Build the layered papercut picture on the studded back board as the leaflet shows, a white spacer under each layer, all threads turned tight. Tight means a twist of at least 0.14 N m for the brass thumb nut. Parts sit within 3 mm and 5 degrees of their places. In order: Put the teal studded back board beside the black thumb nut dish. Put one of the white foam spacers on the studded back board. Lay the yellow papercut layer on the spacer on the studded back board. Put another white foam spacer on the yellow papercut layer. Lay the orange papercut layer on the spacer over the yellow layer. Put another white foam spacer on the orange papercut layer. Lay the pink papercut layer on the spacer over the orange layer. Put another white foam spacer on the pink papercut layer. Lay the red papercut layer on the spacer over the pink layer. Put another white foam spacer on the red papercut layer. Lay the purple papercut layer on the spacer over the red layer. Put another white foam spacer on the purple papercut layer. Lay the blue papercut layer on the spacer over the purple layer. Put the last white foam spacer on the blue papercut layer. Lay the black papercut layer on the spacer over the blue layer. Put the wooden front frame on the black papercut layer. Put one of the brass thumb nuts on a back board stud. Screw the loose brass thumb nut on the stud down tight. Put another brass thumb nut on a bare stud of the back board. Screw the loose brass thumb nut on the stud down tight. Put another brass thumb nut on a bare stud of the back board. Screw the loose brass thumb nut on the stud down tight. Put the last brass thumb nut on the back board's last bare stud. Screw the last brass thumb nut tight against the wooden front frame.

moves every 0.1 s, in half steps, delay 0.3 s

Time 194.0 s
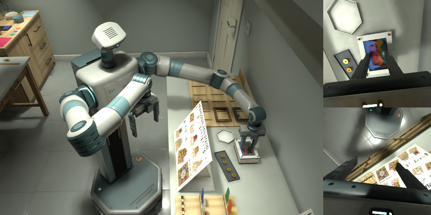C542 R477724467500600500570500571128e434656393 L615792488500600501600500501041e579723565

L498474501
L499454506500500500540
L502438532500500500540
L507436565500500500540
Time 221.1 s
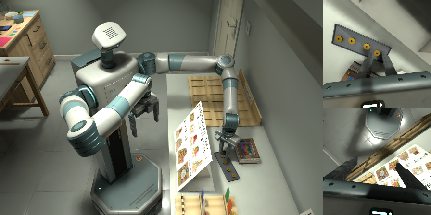C542 R477724467500600500570500571128e434656393 L582798483500600500429500570031e582697560

hold
hold
hold
L497496499500500500486
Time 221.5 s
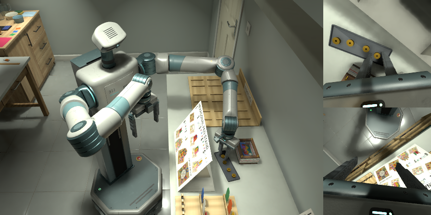C542 R477724466500600500570500571128e434656393 L582802482500600501429499570031e582698559

hold
hold
hold
L498490501
L498474501500500500497
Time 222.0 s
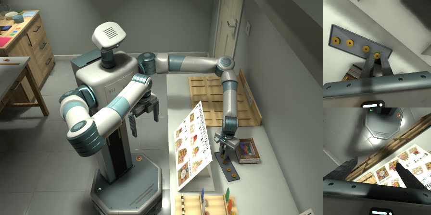C542 R477724467500600500570500571128e434656393 L582802482500600500429499570020e582698559

L498462501
L496454501
L497462502
hold
hold
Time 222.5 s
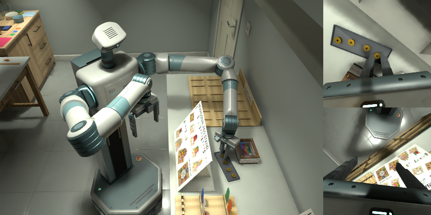C542 R477724467500600500570500571128e434656393 L582798482500600500429499570020e582696560

L497496499
hold
hold
L503476505500496500500
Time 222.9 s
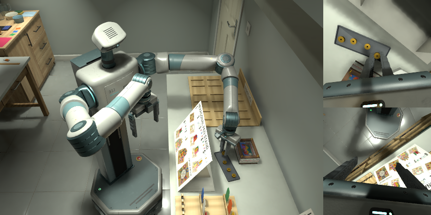C542 R477724467500600500570500571128e434656393 L582794483500600500429499570020e582694561

L515456512499492498500
L541434526499478498500e500468533
L563428542500464500500e500468543
L591442558500444500500e499476553
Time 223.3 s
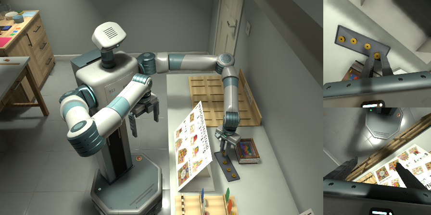C542 R477724466500600500570500571128e434656393 L582793483500600501428499569020e582694561

L607464568500428500500e498488552
L618484574500420500500e497498547
L621494576500418500500
L618498574502420499500
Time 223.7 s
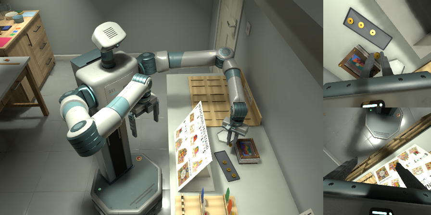C542 R476724467500600500570500571128e434656393 L596782491500600500412500547020e582689571

L609502572502424499500
L589506559502440499500
L567506544501458497500
L538504525501478497500
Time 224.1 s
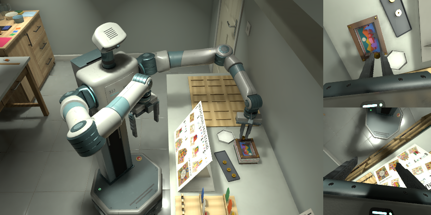C542 R477724467500600500570500571128e434656393 L616782503499600500400499502020e582690577

L518500512
hold
hold
hold
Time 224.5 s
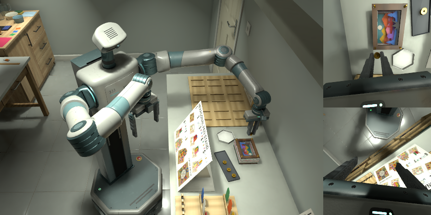C542 R477724467500600500570500571128e434656393 L625783509499600500401499483020e582692578

hold
L497498495
L498498489
L497498485
L499496484e503496472
L500496486
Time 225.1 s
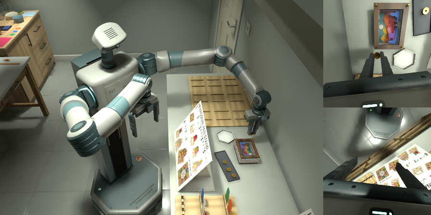C542 R477724467500600500570500571128e434656393 L626783509500600500401500483020e582692578

L500496486
L498498487
L498500487
L498500489
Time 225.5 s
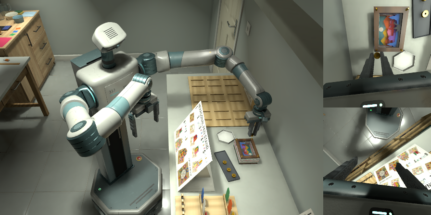C542 R477724466500600500570500571128e434656393 L626783506500600500401500483020e582691575

L499500491
hold
L498500497
L497502499
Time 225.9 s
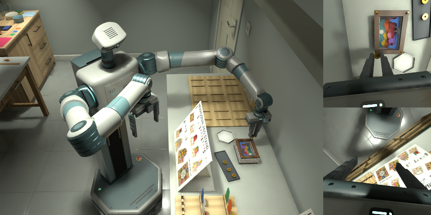C542 R477724467500600500570500571128e434656393 L626784504500600500401500483020e582691573

L497506499
L497508499
L497510499
L496510501
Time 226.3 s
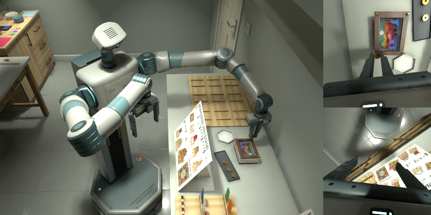C542 R477724467500600500570500571128e434656393 L626784504500600500401500483020e582692572

L496508501
L496508501
L497508499
L497496499
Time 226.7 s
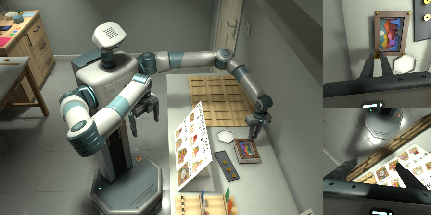C542 R477724467500600500570500571128e434656393 L626786504500600500401500483020e582693572

hold
hold
hold
hold
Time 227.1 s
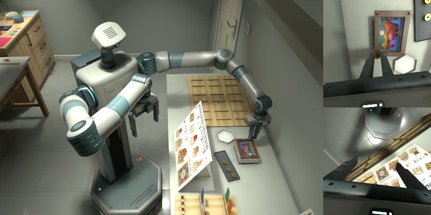C542 R476724467500600500570500571128e434656393 L626787504500600500401500483020e582693572

hold
L496498501500546500500
L496498501500592500500
L496498501500630500500e501512494
L497498499500642500500
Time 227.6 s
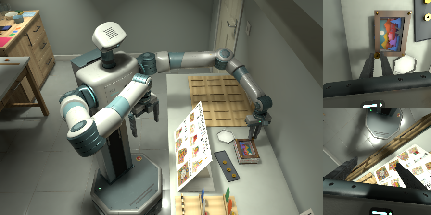C542 R477724467500600500570500571128e434656393 L626787504500600500401500484020e582693572

L498498501500644500500e500506493
L498498501500646500500
L498498501500646500500
L498498501500646500500e498506494
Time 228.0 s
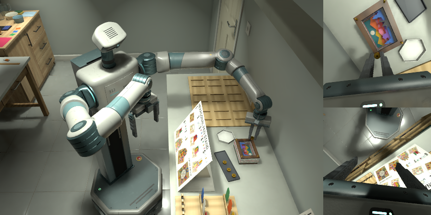C542 R477724467500600500570500571128e434656393 L626787504500600500409500542020e582694573

L496498501500646500500
L497498499500644500500
L497498499500644500500
L497498499500646500500e502506492
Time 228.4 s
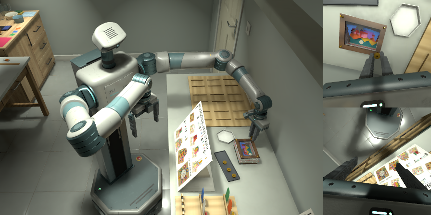C542 R477724466500600500570500571128e434656393 L626787504500600500481500598020e582695573

L497498499500646500500
L497500499500646500500
L497500499500646500500
L496500501500646500500e499506496
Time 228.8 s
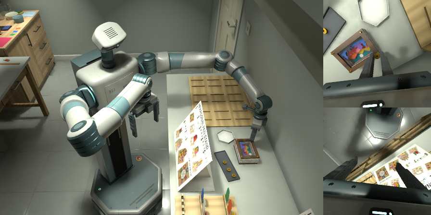C542 R477724467500600500570500571128e434656393 L626787504500600500560500580020e582696573

L496500501500646500500
L496500501500644500500
L496500501500644500500e499506496
L496500501500644500500
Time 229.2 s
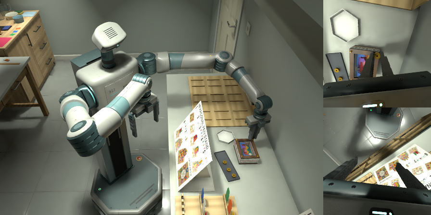C542 R477724467500600500570500571128e434656393 L626787504500600500598500519020e582698573

L496500501500646500500
L496500501500646500500e499506496
L496500501500646500500
L496500501500646500500
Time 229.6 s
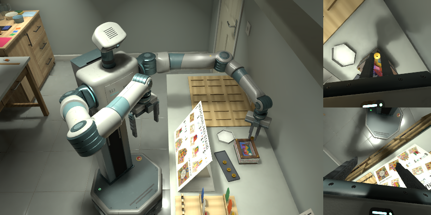C542 R477724467500600500570500571128e434656393 L626787504500600500580500441020e582698573

L496500501500646500500e499506496
L496500501500646500500
L496500501500646500500
L496500501500638500500e499506496
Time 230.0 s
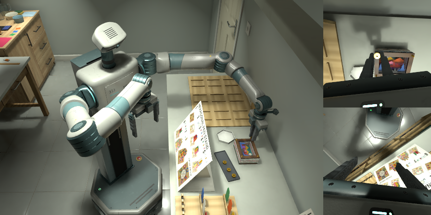C542 R477724467500600500570500571128e434656393 L626787504500600500509500400020e582699574

L496500501500598500500
L496500501500554500500
hold
hold
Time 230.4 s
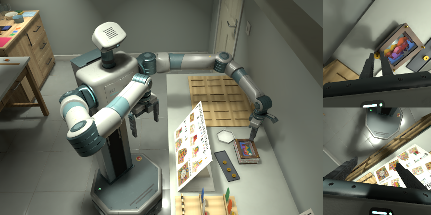C542 R477724467500600500570500571128e434656393 L626787503500600500426500432020e582699574

hold
hold
L497500502500452500509
L497498502500404500500e502502489
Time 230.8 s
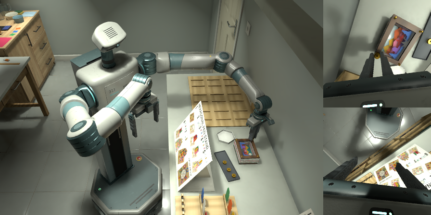C542 R477724467500600500570500571128e434656393 L626787503500600500417500444020e582699574

L497498499500364500500
L497494499500354500500e501494490
L496494498500352500500
L497496499500352500500
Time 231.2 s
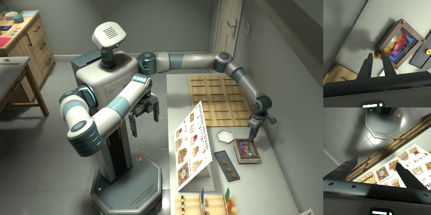C542 R477724467500600500570500571128e434656393 L626788504500600500438500422029e582700574

L497498499500352500500e501500490
L498498501500352500500
L498496501500352500500e501494490
L496496501500352500500
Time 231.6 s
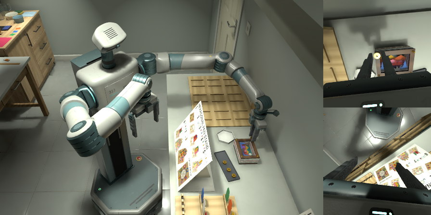C542 R477724467500600500570500571128e434656393 L626787503500600500518500402029e582699574

L496498501500352500500
L496498501500352500500e502498489
L498498501500352500500
L497496499500352500500
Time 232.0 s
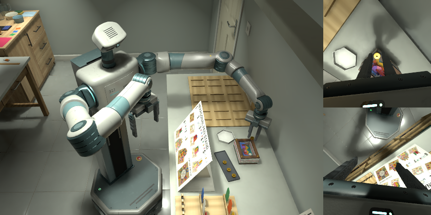C542 R477723467500600500570500571128e434656393 L626787503500600500586500449029e582698574

L496496501500352500500e502496489
L496496501500350500500
L497496499500350500500
L497498499500352500500e501496487
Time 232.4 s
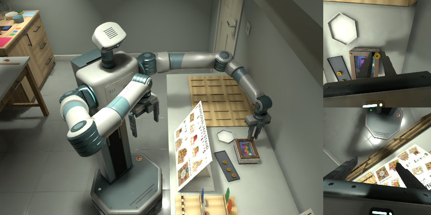C542 R477724467500600500570500571128e434656393 L626787504500600500591500541029e582697574

L498498501500352500500
L498496501500352500500
Re499504498 L497496502500352500500e501496490
L496496501500352500500
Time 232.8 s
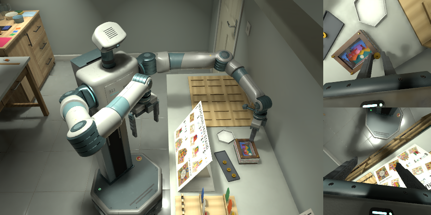C542 R477724467500600500570500571128e434656393 L626787504500600500539500592029e582697573

L497496499500352500500
Re499506498 L496498501500352500500e501496490
L497498499500352500500
L497496499500352500500
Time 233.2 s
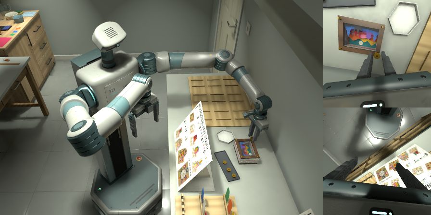C542 R477724467500600500570500571128e434656393 L626787504500600500447500585029e582695573

L498496501500352500500e499494491
L498496501499360498500
L498498501499398498500
hold
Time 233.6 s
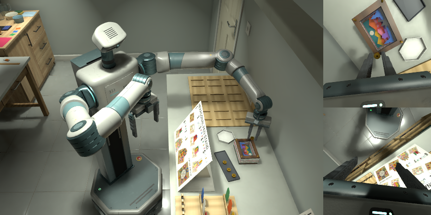C542 R477724467500600500570500571128e434656393 L626787504499600500401499515029e582695572

L496496501500480500500
hold
hold
hold
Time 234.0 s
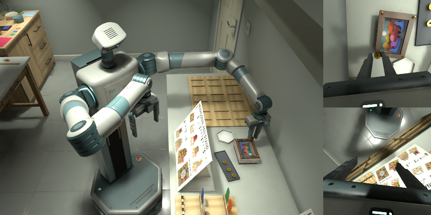C542 R477724467500600500570500571128e434656393 L626787504500600500404500471029e582694572

L497496499500500500484
hold
hold
hold
L497498499500526500500
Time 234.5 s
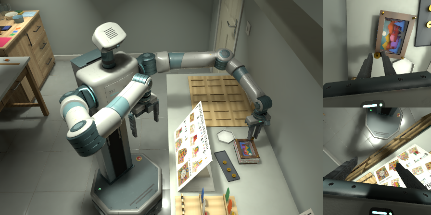C542 R477724467500600500570500571128e434656393 L626787504500600500404500471021e582694572

L497498499500572500490e501504490
L497500499500614500500
L497500499500638500500
L497500499500646500500e500510493
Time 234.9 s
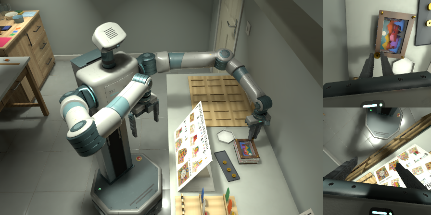C542 R477724467500600500570500571128e434656393 L626787504500600500403500477021e582694572

L496500501500648500500
L496500501500648500500
L496500501500648500500e501510497
L496500501500648500500
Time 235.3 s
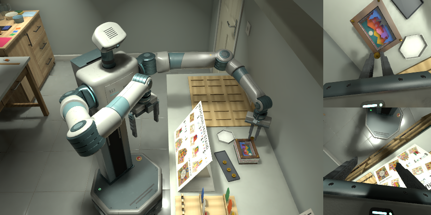C542 R477724467500600500570500571128e434656393 L626787504500600500414500551021e582695572

L496500501500648500500e503506493
L496500501500648500500
L497500502500648500500
L497500502500650500500e501508494
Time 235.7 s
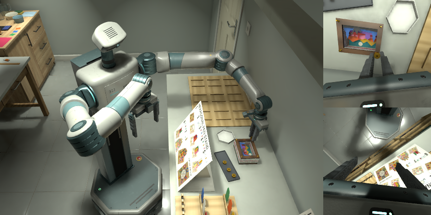C542 R477724467500600500570500571128e434656393 L626787503500600500482500598021e582696573

L497500502500650500500
L497500502500632500500
L497500502500600500500
L497500502500572500500
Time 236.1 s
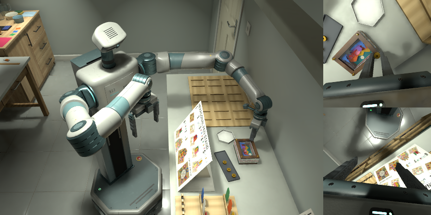C542 R477724466500600500570500571128e434656393 L626787503500600500563500578021e582697573

L497500502500554500500e502504489
L497500502500550500500
L497500502500548500500
L497500502500562500500
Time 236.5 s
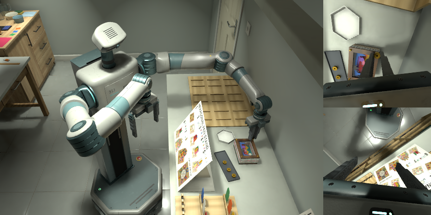C542 R477724466500600500570500571128e434656393 L626787503500600500595500531021e582698573

L497500502500592500500e502506489
L497500502502622499500
L498500504502640499500
L498500504502646499500e499506496
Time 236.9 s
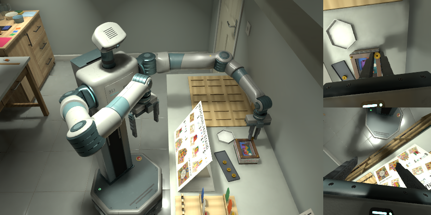C542 R477724467500600500570500571128e434656393 L626787503500600499600500492021e582698574

L498500504500648500500
L499500503500648500500e501502490
L498500501500648500500
L498500501500648500500
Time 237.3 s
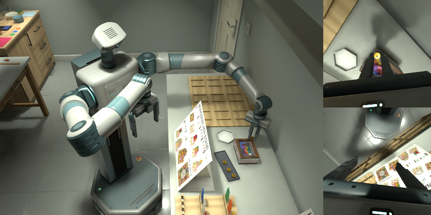C542 R477724467500600500570500571128e434656393 L626787503500600500562500422021e582698574

L498500501500648500500e501506490
L498500501499648498500
L498500501499648498500
L498500501499628498500
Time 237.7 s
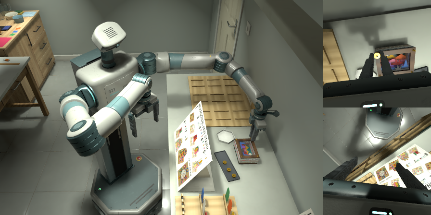C542 R477724467500600500570500571128e434656393 L626787504499600500482500402021e582699574

L497500499500582500500
L497500499500540500500
hold
hold
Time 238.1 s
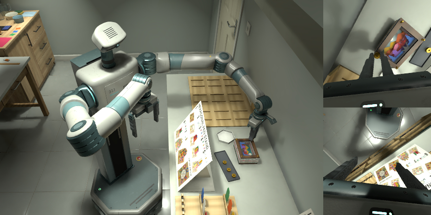C542 R477724467500600500570500571128e434656393 L626788504500600500420500440021e582700574

hold
L497498499
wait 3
L497498499500500500500
hold
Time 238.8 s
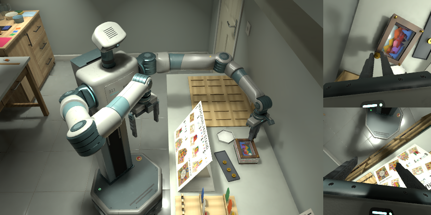C542 R477724467500600500570500571128e434656393 L626788504500600500417500444021e582700574

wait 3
L497498499500456500510
L497498499500414500508
L497498499500378500500e500502493
L497496499500364500500
L498496501500358500500
L496496501500356500500e502496489
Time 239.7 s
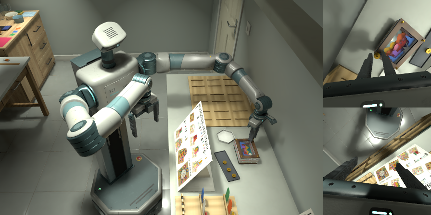C542 R477724466500600500570500571128e434656393 L626788503499600500436500424029e582701574

L497496502502356499500
L497496499502356499500
L497496499500356500500
L497498499500356500500e501500490
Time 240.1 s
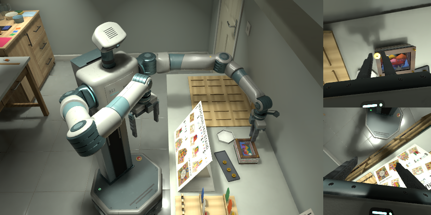C542 R477724467500600500570500571128e434656393 L626788504499600500511500401029e582700574

L497498502500356500500
L496498501500358500500
L497496499500358500500e501494490
L497496499500356500500
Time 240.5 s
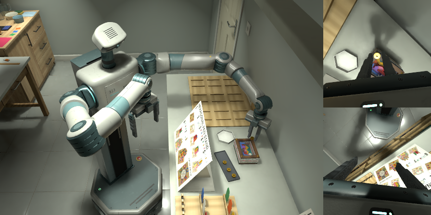C542 R477724467500600500570500571128e434656393 L626788504500600500586500450029e582699574

L497496499500356500500
L496498501500356500500
L497498502500356500500e502496489
L497498502500356500500
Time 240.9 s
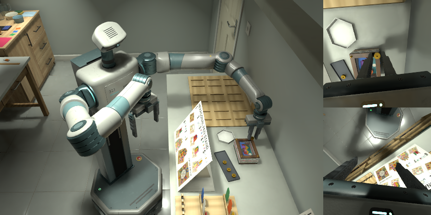C542 R477724467500600500570500571128e434656393 L626787503500600500596500529029e582699574

L497496499500356500500
L497496499500356500500
L497496499500356500500e501498490
L498498501500356500500
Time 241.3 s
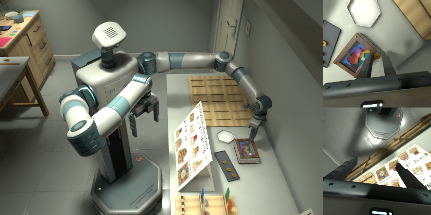C542 R477724467500600500570500571128e434656393 L626788504500600500543500590029e582698574

L497496499500356500500
L496498501500356500500e500498493
L496496501500356500500
L496496501500356500500
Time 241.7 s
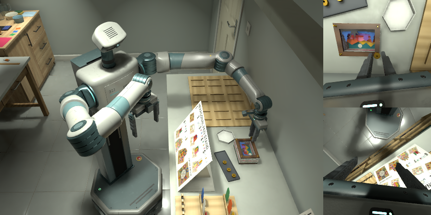C542 R477724467500600500570500571128e434656393 L626788504500600500472500596029e582697573

L497496499500356500500e501496490
L497496499500360500500
L498498501500394500500
L498496501499438498500
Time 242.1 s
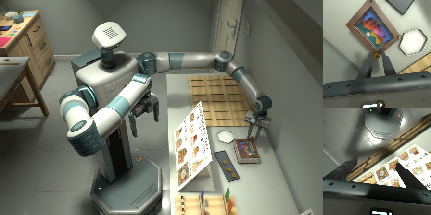C542 R477724467500600500570500571128e434656393 L626788504500600500406499535029e582697573

hold
hold
L497498499500500500500
hold
